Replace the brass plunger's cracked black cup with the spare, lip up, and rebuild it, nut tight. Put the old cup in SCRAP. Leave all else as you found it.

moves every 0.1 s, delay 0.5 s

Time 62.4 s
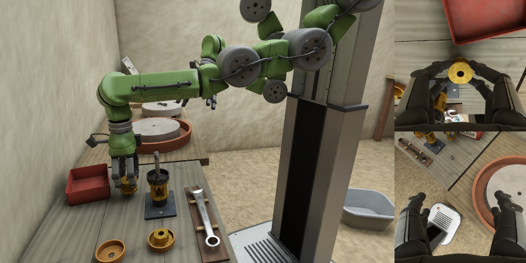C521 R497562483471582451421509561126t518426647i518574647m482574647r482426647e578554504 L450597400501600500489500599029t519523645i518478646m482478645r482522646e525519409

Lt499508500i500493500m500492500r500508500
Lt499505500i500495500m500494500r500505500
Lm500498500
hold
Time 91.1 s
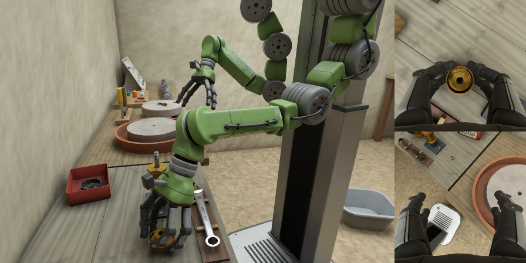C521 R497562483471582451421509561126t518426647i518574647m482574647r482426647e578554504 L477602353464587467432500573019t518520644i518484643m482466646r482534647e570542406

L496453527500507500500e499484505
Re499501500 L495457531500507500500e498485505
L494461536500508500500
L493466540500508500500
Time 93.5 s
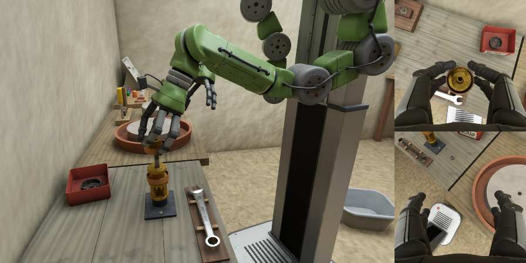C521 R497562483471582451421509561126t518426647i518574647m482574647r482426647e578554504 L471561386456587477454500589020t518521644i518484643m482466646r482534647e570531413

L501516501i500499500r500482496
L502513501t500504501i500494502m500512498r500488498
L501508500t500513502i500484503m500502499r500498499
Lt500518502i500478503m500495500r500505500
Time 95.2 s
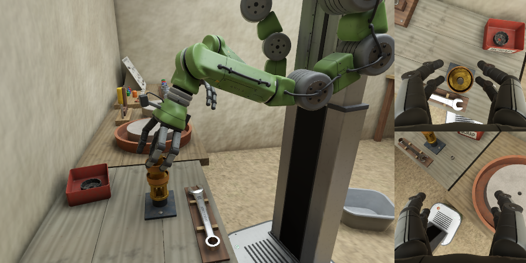C521 R497562483471582451421509561126t518426647i518574647m482574647r482426647e578554504 L471571386456587477454500589064t518540646i518460647m482460646r482540647e572535413

L498510537507482493500t500498499i500504499m500503499r500497499
L498515534507483494500t500494499i500509498m500509498r500491498
L498519531508483494500t500498500i500503500m500503500r500496500
L499523529508483494500t500497500i500504500m500504500r500496500
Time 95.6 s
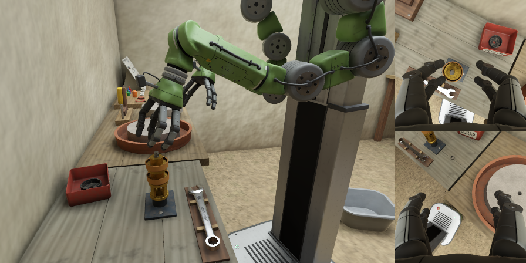C521 R497562483471582451421509561126t518426647i518574647m482574647r482426647e578554504 L471561392463590476444500583059t518537646i518462647m482462646r482538647e565529415

L499526527509482495500t500494499i500509498m500509498r500491498
L499529523509482496500t500500501i500501500m500500501r500499500
L499531520509483497500t500496499i500506499m500506499r500494499
L499533516509483497500t500503501i500495502m500496502r500505502
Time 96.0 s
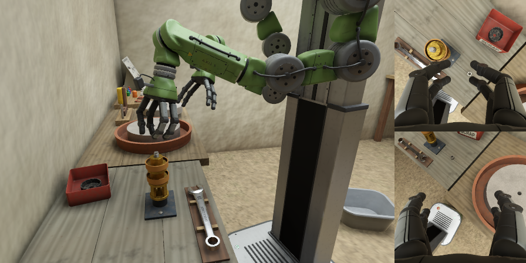C521 R497562483471582451421509561126t518426647i518574647m482574647r482426647e578554504 L469564409481595477423500563035t518526646i518475646m482474646r482526646e555525419

L500534512509484498500
L500535508508486499500i500495501
L501532505506489500500
L501523502504494500500
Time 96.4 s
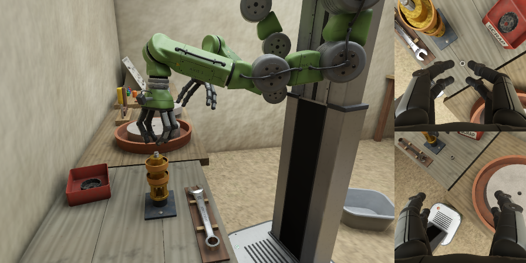C521 R497562483471582451421509561126t518426647i518574647m482574647r482426647e578554504 L469575421494599485409501541022t518520646i518482645m482481645r482518645e548526421

L501514500502497501500
hold
hold
hold
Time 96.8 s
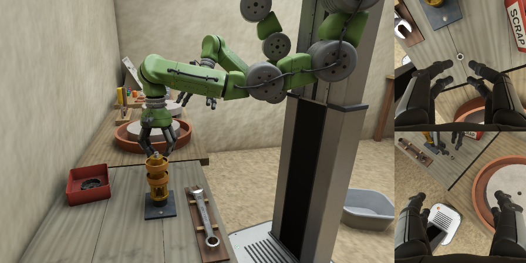C521 R497562483471582451421509561126t518426647i518574647m482574647r482426647e578554504 L468589427500600496402501519029t518523646i518478647m482478647r482522647e545531421

hold
hold
hold
hold
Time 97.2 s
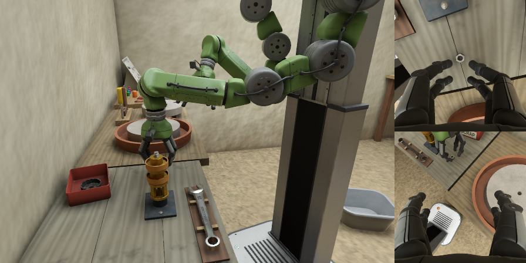C521 R497562483471582451421509561126t518426647i518574647m482574647r482426647e578554504 L468597428500600500401500513030t518523647i518477647m482477647r482523647e545534421

L502500499
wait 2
L501499500
hold
L501500500
L501505500500499500500
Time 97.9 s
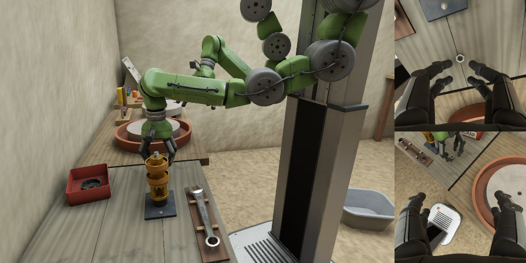C521 R497562483471582451421509561126t518426647i518574647m482574647r482426647e578554504 L468596427500600500401500513030t518523647i518477647m482477647r482523647e545534420

L501511500500498500500
L501515500500497500500
L500516500500497500500t500497500i500503500m500503500r500497500
L501514500t500492500i500508500m500509500r500491500
L501510500t500498499i500502499m500503499r500497499
L501504500t500494498i500509497m500509497r500491497
L502503500t500497500i500503500m500504500r500496500
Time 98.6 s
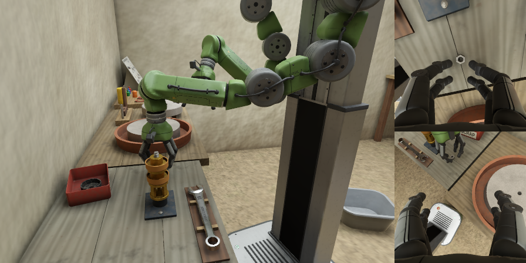C521 R497562483471582451421509561126t518426647i518574647m482574647r482426647e578554504 L468598427500600500401500512030t518523647i518477647m482477647r482523647e545535420

Lt500497501m500503501r500497501
Lt500503501i500496501m500502501r500498501
Lt500499499i500502499m500502499r500498499
Lt500494497i500510496m500509496r500491496
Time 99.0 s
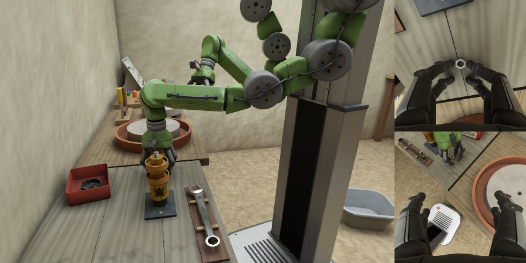C521 R497562483471582451421509561126t518426647i518574647m482574647r482426647e578554504 L468604427500600500400500509021t518518647i518481647m482482647r482519647e545536421

L502501499t500487495i500518493m500517493r500484493
L502494499t500486495i500519493m500516493r500484493
L502485498500499500500i500517493
L502472494500497500500
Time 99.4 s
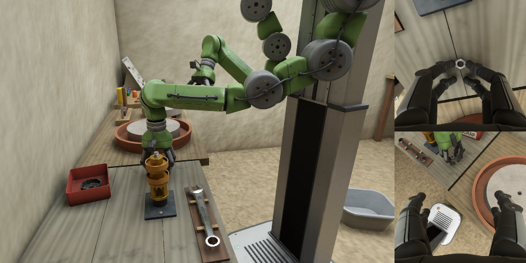C521 R497562483471582451421509561126t518426647i518574647m482574647r482426647e578554504 L468605427500600500400500509018t518517646i518483646m482486646r482514646e545536421

L503463487500495500500r500490496
L504458479500493500500i500518493
Re500501500 L504458474500492500500e501482490
L504458471500491499500e499481489
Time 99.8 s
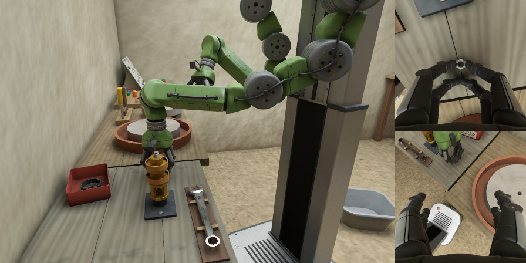C521 R497562483471582451421509561126t518426647i518574647m482574647r482426647e578554504 L468603427500600500400500509014t518515645i518486645m482495643r482506643e545536420

Re500500500 L505459469500491499500e498481488
L505461467500491499500
L505462466500491499500
L505465465500491499500
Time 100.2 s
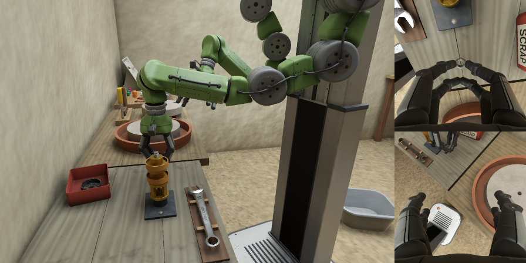C521 R497562483471582451421509561126t518426647i518574647m482574647r482426647e578554504 L469588421499600500400499501014t518515646i518485645m482495643r482506643e546533419

L505470466500491500500
L505480471499494500500
L504491478499497499500
L502502487
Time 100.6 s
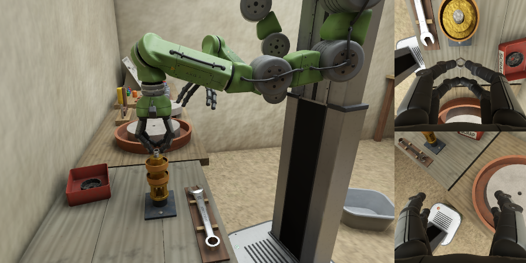C521 R497562483471582451421509561126t518426647i518574647m482574647r482426647e578554504 L471572408500600500401500488014t518515646i518486646m482495643r482506643e546526414

L501507495500499500500
L501506499
hold
hold
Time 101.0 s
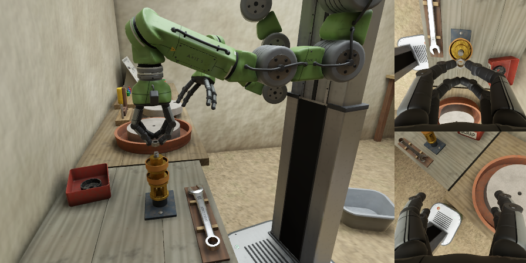C521 R497562483471582451421509561126t518426647i518574647m482574647r482426647e578554504 L472562395500600500402500478014t518515646i518486646m482495643r482506643e546519408

hold
L502501501
L503502501
L503503500
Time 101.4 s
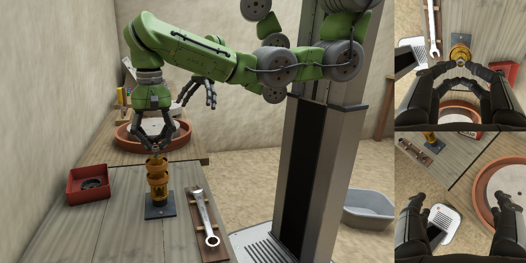C521 R497562483471582451421509561126t518426647i518574647m482574647r482426647e578554504 L472564392500600500403500477014t518515646i518486646m482495643r482506643e546520407

L502504500
L501504500
L501503500
L501502500
hold
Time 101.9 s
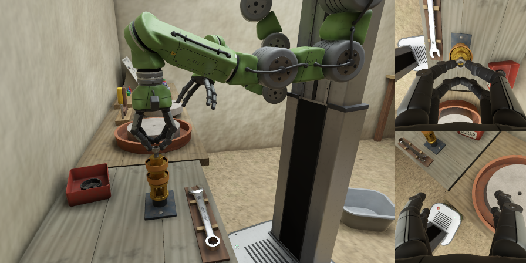C521 R497562483471582451421509561126t518426647i518574647m482574647r482426647e578554504 L473564393500600500403500477014t518515646i518486646m482495643r482506643e546520407

hold
L503500500500512500500t500486494i500520491m500512494r500488494
L504500501500525500500
L506500500500535500500
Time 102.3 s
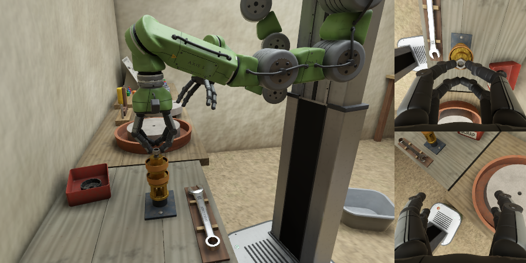C521 R497562483471582451421509561126t518426647i518574647m482574647r482426647e578554504 L473566392500600500403500477014t518515646i518486646m482495643r482506643e546521407

L507500499500541500500t500486494m500513494r500487494
L507500498500544500500
L507500498500544500500
L506500496500544500500
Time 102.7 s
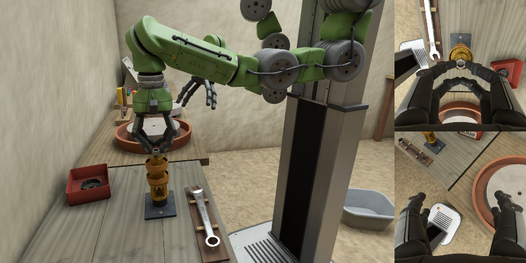C521 R497562483471582451421509561126t518426647i518574647m482574647r482426647e578554504 L473566393500600500402500483013t518515646i518486646m482495643r482506643e547521407

L505500496500543500500t500489496i500516493m500510495r500491495
L504500496500539500500t500496499i500506498m500503499r500497499
L503500496500532500500t500501500i500499500m500499500r500501500
L502500498500519500500t500502500r500501500
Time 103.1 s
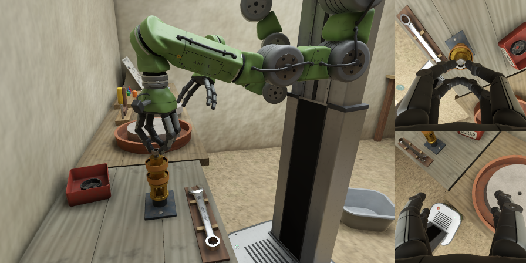C521 R497562483471582451421509561126t518426647i518574647m482574647r482426647e578554504 L476566392500600500411500545013t518515646i518486646m482495643r482506643e549519408

Lt500502500i500499500m500498500r500502500
Lt500502500i500499500m500498500r500502500
Lt500504500i500496500m500493501r500506501
Li500495500m500490502r500510502
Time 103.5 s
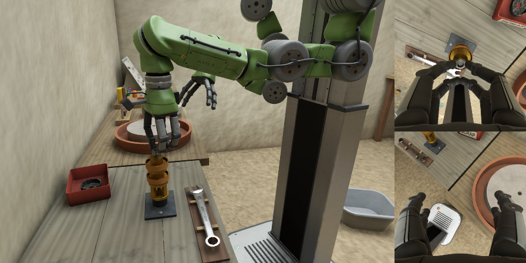C521 R497562483471582451421509561126t518426647i518574647m482574647r482426647e578554504 L478566390500600500450500587015t518515646i518485646m482494643r482506644e552516407

Lm500489502r500510502
Li500498501m500492502r500508502
L501500501500494500500m500495501r500505501
L500500502500482500500t500501501m500497501r500503501
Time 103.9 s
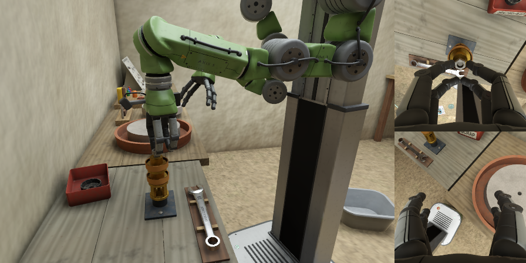C521 R497562483471582451421509561126t518426647i518574647m482574647r482426647e578554504 L478566390500600500460500592020t518518646i518482646m482492644r482509644e552515407

L498499504500467500500i500501500
L496499506500454500500
L494499505500447500500r500501500
L493500505500444500500
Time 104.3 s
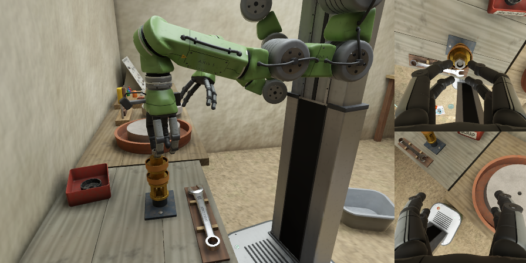C521 R497562483471582451421509561126t518426647i518574647m482574647r482426647e578554504 L478566390500600500459500591027t518521646i518478647m482481646r482519646e552515407

L493500503500443500500
L493500501500444501500
L493499499500443501500
L493499497500444500500
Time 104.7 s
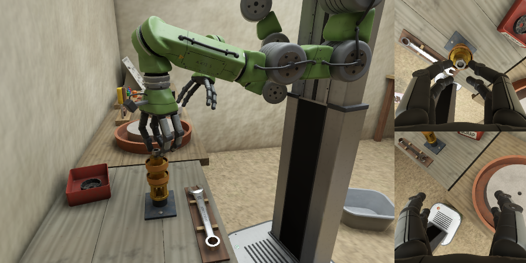C521 R497562483471582451421509561126t518426647i518574647m482574647r482426647e578554504 L476566392500600500419500559028t518522647i518478647m482479647r482521647e551517408

L493499495500443500500
L494500494500443500500
L496500494500443500500
L498500493500444500500
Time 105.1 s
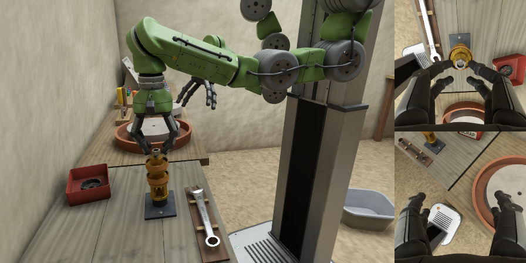C521 R497562483471582451421509561126t518426647i518574647m482574647r482426647e578554504 L473566393500600500402500482027t518522647i518479647m482479647r482521647e547521407

L500499492500444500500
L501499491500444500500e497502496
L503499491500443500500e500499497
L505500493500443500500e502500497
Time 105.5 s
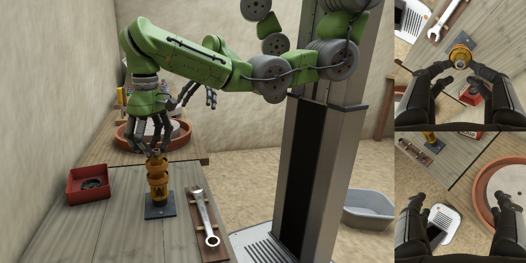C521 R497562483471582451421509561126t518426647i518574647m482574647r482426647e578554504 L470566391500600500438500422027t518522647i518479647m482479647r482521647e543525406

Re499501500 L506500494500444500500e504500498
L507500494500444500500e504500498
Re499501500 L508500495500443500500e506499499
L509500497499443500500e506500500
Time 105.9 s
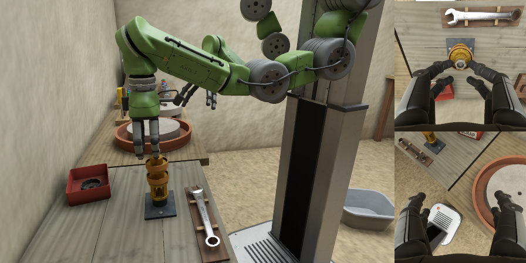C521 R497562483471582451421509561126t518426647i518574647m482574647r482426647e578554504 L469566387500600500524500403027t518522647i518479647m482479647r482521647e541527404

L509499499500444500500e506501501
Re500500500 L509499501500444500500e508500501
L509499502500443500500e507499502
L509500504500443500500e506501503
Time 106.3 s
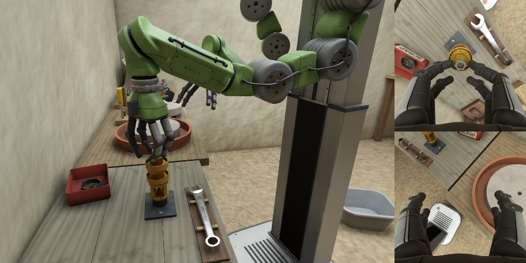C521 R497562483471582451421509561126t518426647i518574647m482574647r482426647e578554504 L471567385500600500582500442027t518522647i518479647m482479647r482521647e542527403

L508500505500449500500t500494500i500506500m500505500r500495500e504505503
L506500505500459500500e502506502
L503500504500473500500t500494500i500506500m500505500r500495500
L501499502500488500500t500494500i500506500m500505500r500495500
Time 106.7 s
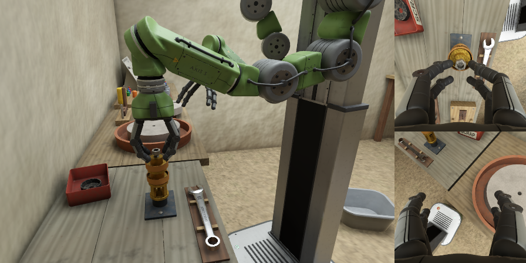C521 R497562483471582451421509561126t518426647i518574647m482574647r482426647e578554504 L475567384500600500595500530027t518522647i518479647m482479647r482521647e546527404

L501499500500504500500i500501499m500505500r500495500
L500499498500518500500t500496498i500507497m500505498r500495498
L498500496500533500500t500490495i500516493m500512495r500488495
L495500495500546500500t500486493i500524489m500517491r500483491
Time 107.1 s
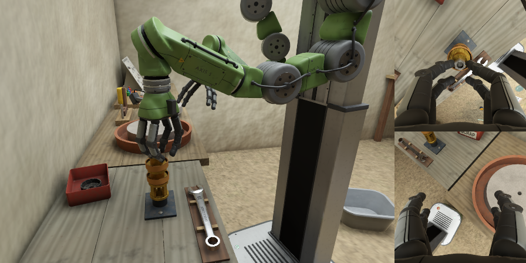C521 R497562483471582451421509561126t518426647i518574647m482574647r482426647e578554504 L478567386500600500556500583018t518517647i518483647m482483647r482518647e548529405

L493499496500554500500t500485493i500524489m500515492r500485492
L493499497500556500500m500512494r500488494
Re500501500 L492499499500557500500t500484493e496485499
L492498501500556501500
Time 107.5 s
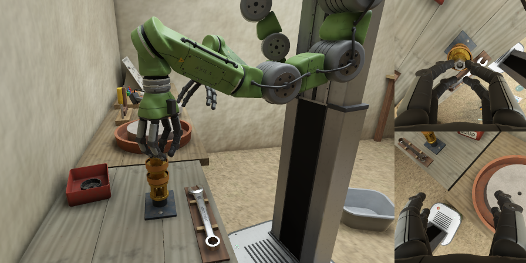C521 R497562483471582451421509561126t518426647i518574647m482574647r482426647e578554504 L477567385500600500565500576016t518515647i518483647m482488646r482512646e548529405

L493498503500556501500
L493499505500557500500
L494499506500557500500
L496498507500556500500
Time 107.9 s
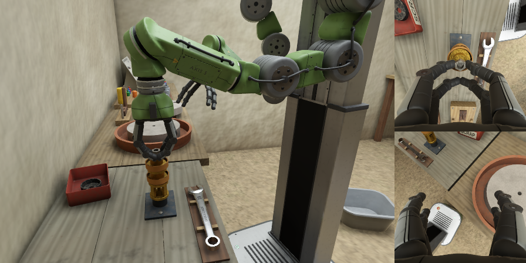C521 R497562483471582451421509561126t518426647i518574647m482574647r482426647e578554504 L474567384501600500600499510013t518514646i518485646m482495642r482506642e546525404

L497498508500556500500
L499499509500556500500e500488503
Re502498500 L501499510501557500500e502487504
L502499510501557500500
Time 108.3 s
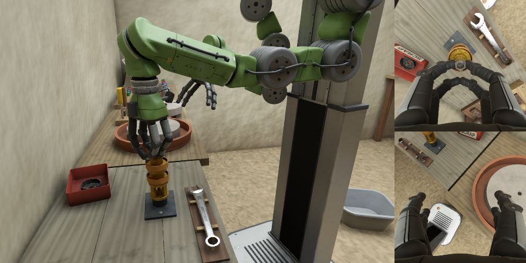C521 R497562483471582451421509561126t518426647i518574647m482574647r482426647e578555504 L471567385501600500575499434013t519514647i518485646m482495642r482506642e544519404

L504499509500556500500
L506498508500556500500
L507499507500557500500e506499503
L508499506500556500500e507502502
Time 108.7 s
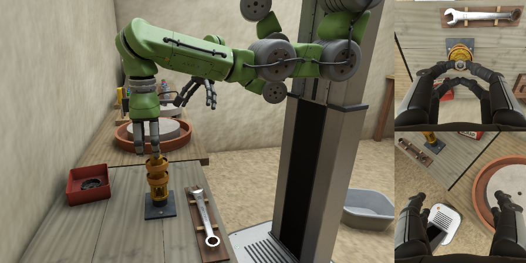C521 R497562483471582451421509561126t518426647i518574647m482574647r482426647e578554504 L469567388500600500504500400013t519514647i518485646m482495642r482506642e544515405

L509498504500556500500e507502502
L510499503500557500500e507503501
L510499501500557500500e507504501
L510499499500557500500e506503500
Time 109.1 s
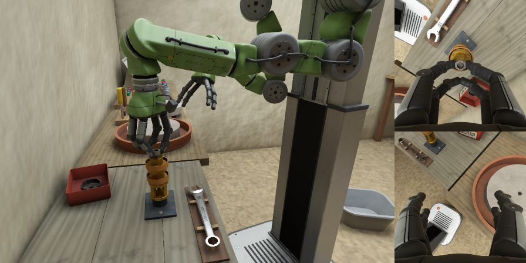C521 R497562483471582451421509561126t518426647i518574647m482574647r482426647e578554504 L471567391500600500429500429013t519514647i518485646m482495642r482506642e546512407

L509499497500556500500e505503499
L508499496500556500500e504504499
L507498495500551500500t500492497i500512496m500506498r500494498e503502498
L505499495500541500500t500501500i500501500m500501500r500499500e501501498
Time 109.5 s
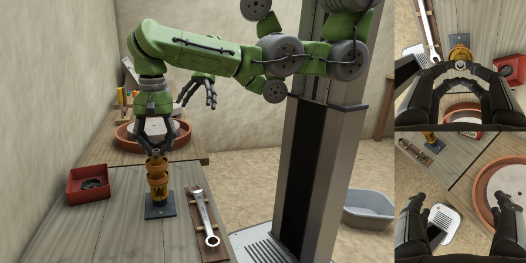C521 R497562483471582451421509561126t518426647i518574647m482574647r482426647e578554504 L474567393500600500400500503013t519514647i518485646m482495642r482506642e549513408

L503499497500527500500i500499500m500499500r500501500e500502499
L502499499499513500500t500501500i500499500m500499500r500501500
Lt500502499i500498499m500498499r500502499
L501499500500500500500t500503500m500497500r500503500
